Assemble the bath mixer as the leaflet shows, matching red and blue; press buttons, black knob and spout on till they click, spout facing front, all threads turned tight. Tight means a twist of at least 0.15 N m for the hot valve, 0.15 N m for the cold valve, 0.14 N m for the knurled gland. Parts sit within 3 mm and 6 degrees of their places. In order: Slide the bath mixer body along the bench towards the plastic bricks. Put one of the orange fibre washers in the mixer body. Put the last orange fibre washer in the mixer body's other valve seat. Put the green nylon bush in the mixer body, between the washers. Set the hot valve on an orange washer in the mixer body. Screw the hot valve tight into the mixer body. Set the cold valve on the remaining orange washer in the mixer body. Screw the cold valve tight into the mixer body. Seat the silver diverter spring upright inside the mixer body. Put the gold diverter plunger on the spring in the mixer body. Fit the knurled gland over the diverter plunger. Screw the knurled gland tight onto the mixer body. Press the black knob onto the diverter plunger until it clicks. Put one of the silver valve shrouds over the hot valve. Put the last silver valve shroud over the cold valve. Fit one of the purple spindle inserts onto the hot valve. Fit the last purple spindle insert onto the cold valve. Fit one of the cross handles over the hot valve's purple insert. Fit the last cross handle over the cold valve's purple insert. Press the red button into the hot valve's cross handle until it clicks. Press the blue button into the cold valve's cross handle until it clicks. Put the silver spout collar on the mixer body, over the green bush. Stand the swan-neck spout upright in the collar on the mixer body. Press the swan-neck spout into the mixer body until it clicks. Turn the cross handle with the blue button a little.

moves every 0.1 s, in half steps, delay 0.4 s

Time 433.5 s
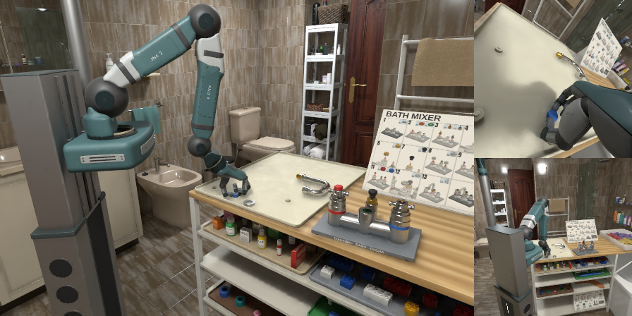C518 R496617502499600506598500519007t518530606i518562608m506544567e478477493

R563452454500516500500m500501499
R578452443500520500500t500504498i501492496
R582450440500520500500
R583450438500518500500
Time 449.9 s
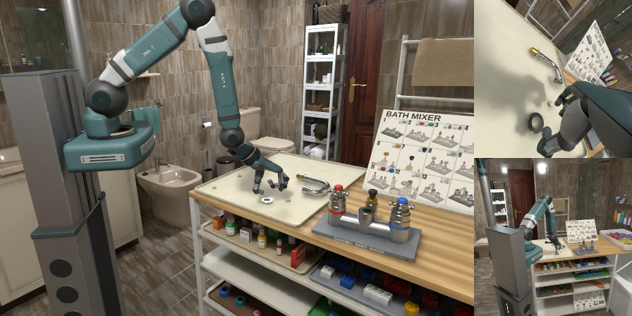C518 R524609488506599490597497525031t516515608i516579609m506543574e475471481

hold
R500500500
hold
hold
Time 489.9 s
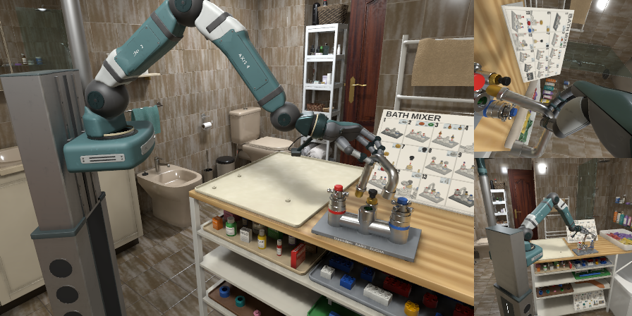C518 R582561435557553437581476554012t520533624i523562626m506560625e474470461

R498498500490498495500
R498500500490498495500t496538480i496478491
R498500500490498495500i493485494m499482490
R498500500490498495500
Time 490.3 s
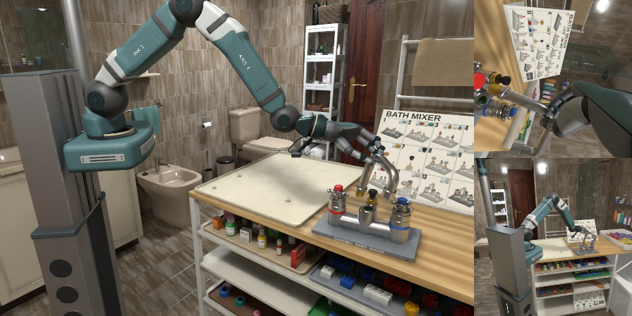C518 R582561435558550436580476555012t520533624i522562626m506560625e474470461

R498498500490498495500t504538480i495483493m497478488
R498498500490498495500
R498500498490498495500t507537481i495485494m494475487
R498502498492498495500
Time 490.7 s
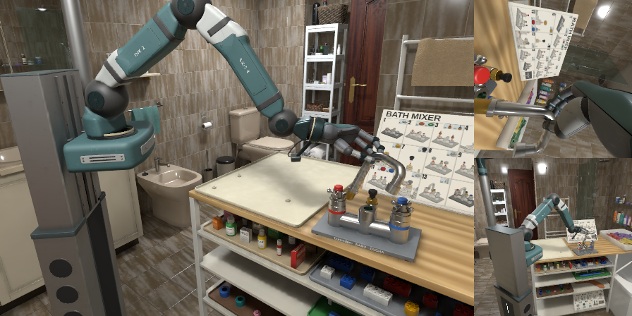C518 R582561435561544434579477557012t513534623i526560625m508563626e475471461

R500500498492498495500
R500498500490498495500t509537481i496483493m500478489
R498498500491498493500
R498500500490498495500i496481492m501480490
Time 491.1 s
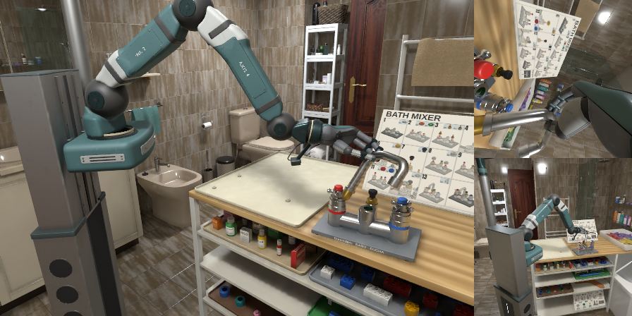C518 R582561435563538432577478560012t510534623i525558625m510564626e476472461

R498500500490500495500
hold
hold
hold
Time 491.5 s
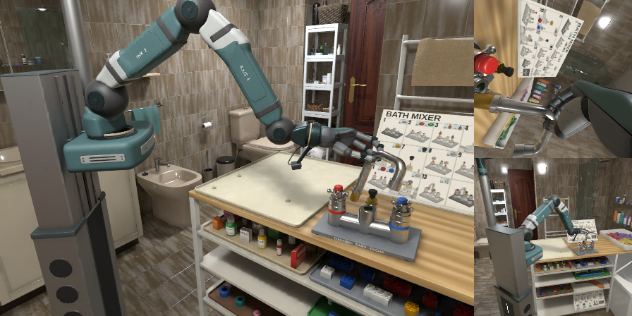C518 R582561435565531431576479562012t514534623i525560625m505562626e477474461

hold
hold
hold
hold
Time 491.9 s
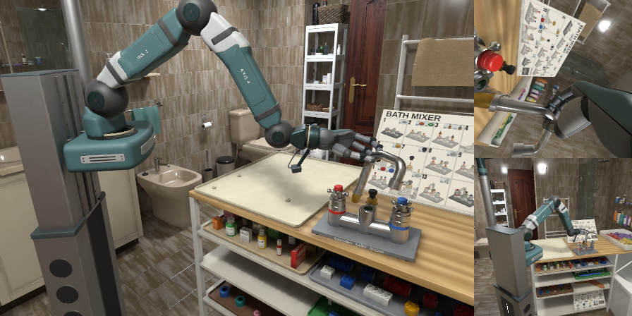C518 R582561435566527430575480563012t514533623i526560625m505562626e478475461

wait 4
R500500500500500496500
R500500500503500492500m500480489
R500500498503500488500
R498500498501500488500
R498502500501500490500t506538480m498479488
R500502500503500490500
R500500500503500488500
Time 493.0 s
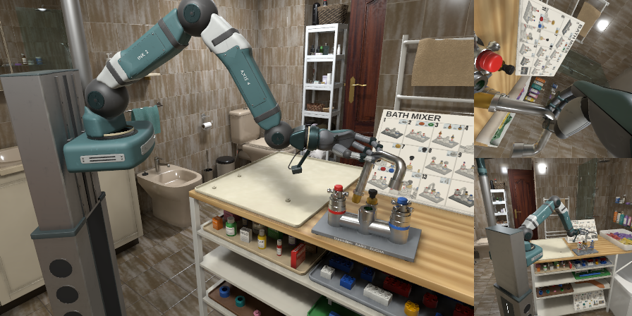C518 R582561435567526430575477563012t514533623i526560625m506562626e478476461

R498502500501500488500
R498502500501500490500
R500500500503500490500
R500502500503500490500
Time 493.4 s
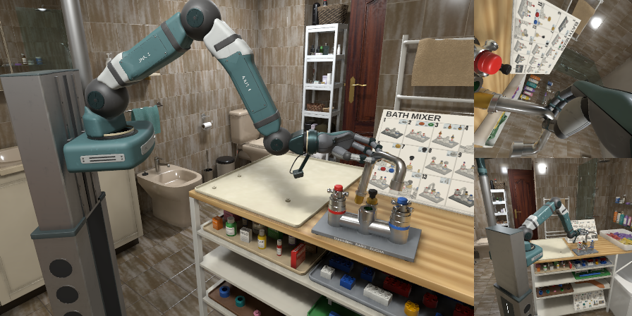C518 R582561435568522430573470562012t515533624i526560625m507562625e480479461

R500502500503500488500
R500500500501500488500
R500500500501500488500
R500502500501500490500
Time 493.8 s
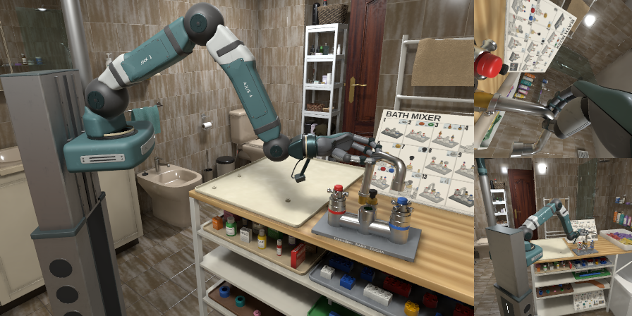C518 R582561435570518431570464561012t515533624i526560625m507562625e482481460

R500502500503500490500t507538480i494480491
R498500500
hold
hold
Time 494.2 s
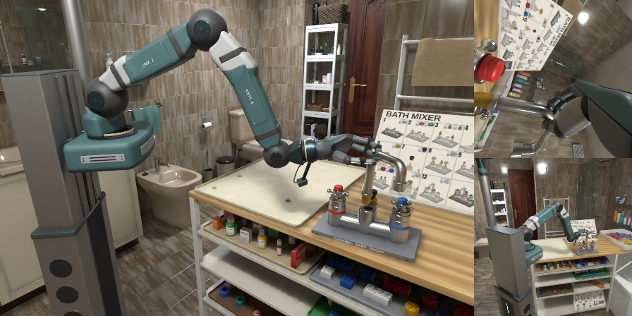C518 R582562435571514431567457561012t515533624i526560625m507562625e484485460

hold
hold
hold
hold
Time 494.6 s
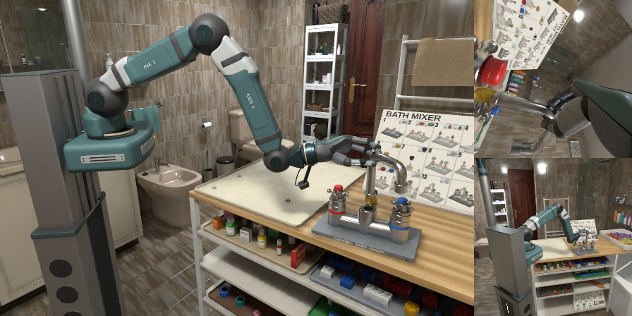C518 R582562435572512432565453560012t517533624i526560625m507561625e485487459

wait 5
R496502498
R493504493
R491506491
R491506493500502500500
R492506495
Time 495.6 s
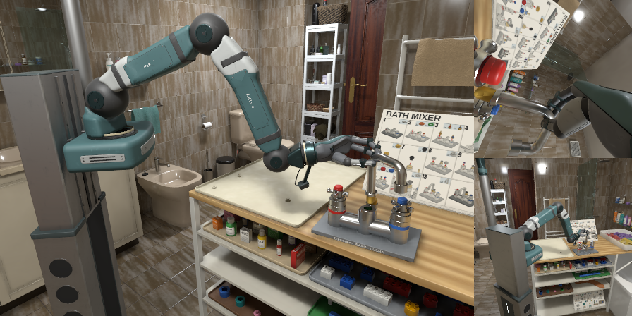C518 R582562435572512432565453560012t517533624i526560625m507561625e485487459

R494508495t503538480m498481489
hold
hold
Rm494479489
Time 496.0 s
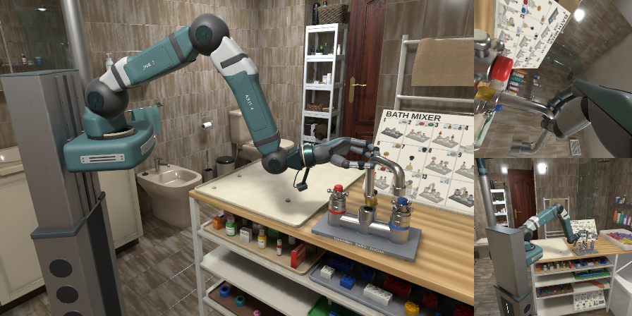C518 R581563433571512431565453559012t518533624i526560625m507561625e485487459

hold
hold
hold
hold
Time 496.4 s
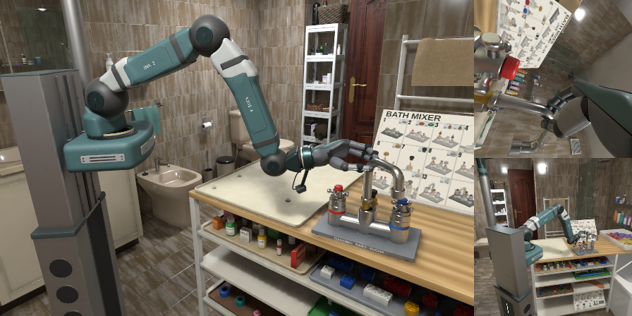C518 R580564433571512431566453559012t517533624i526560625m510561625e485488458

R502498500
R504498500
R506500503
R506500503
R506500503
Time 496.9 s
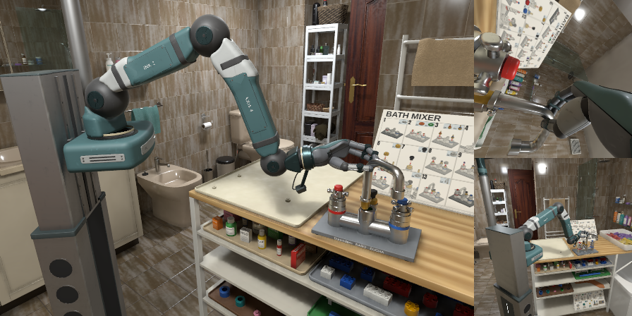C518 R580564433571512431566453559012t517533624i526560625m511561625e485488458

R506498501
Rt504539480m494478487
hold
hold
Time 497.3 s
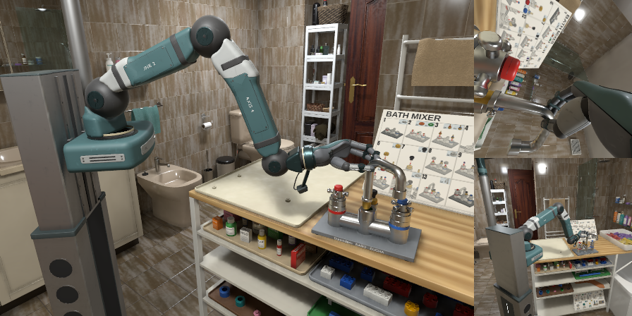C518 R581564433571512431566453559012t517533624i526560625m511561625e485488458

Rm498481489
hold
Rm500483491
Rm502486493
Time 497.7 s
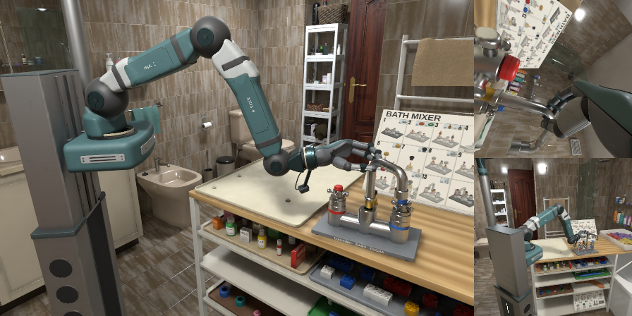C518 R582564433571512431566453559012t517533624i526560625m507560625e485489458

hold
Rt502538480m500484491
hold
R500500502
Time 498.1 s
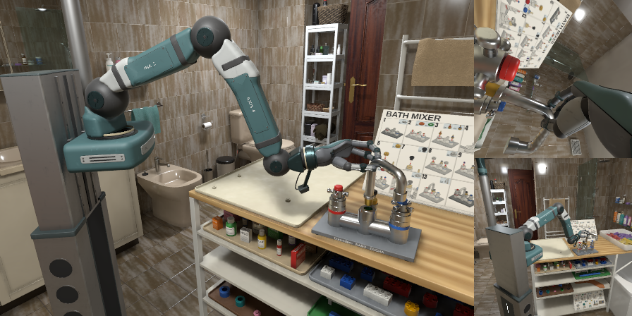C518 R582564433571512431566453559011t518533624i526560625m503558624e485489458

hold
hold
R498498502
hold
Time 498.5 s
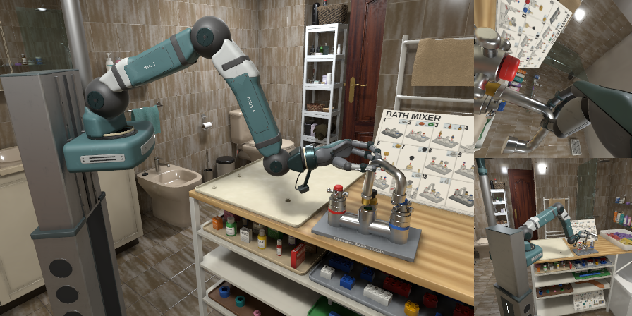C518 R582564433571512431566453559011t518533624i526561626m505559624e485489458

hold
Rt500532485i494481492m499486493
Rt498525490i495485494m499490495
Rt497518494i496488496m500493497
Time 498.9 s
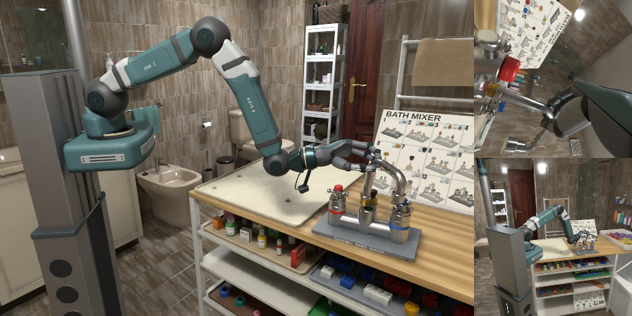C518 R582564433571512431565453560012t518533624i527561626m506560624e485489459

Rt497514495i497490496m501496498
Rt497512497i497491497m501497499
Rt497511497
Rt498514496i497490497m500495498
